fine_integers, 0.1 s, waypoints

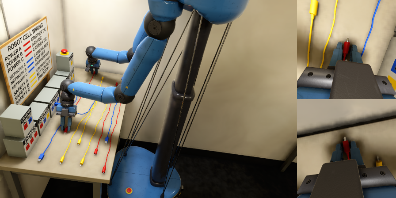R 468 -437 838, -1 -41 -91, -100 1 0, 23. L 471 180 839, -3 41 -91, 100 9 1, 23. Base. Camera 123 1029 1711, -5 -81 -58, -99 -4 15
46798,-43669,83843,19763,-20034,4189,2274,47137,17996,83917,-18934,-20715,-4104,2272,0,0,0

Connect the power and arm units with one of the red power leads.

46877,-43786,83615,19780,-20039,4214,2274,47015,18081,83598,-18964,-20722,-4111,2272,0,3,0
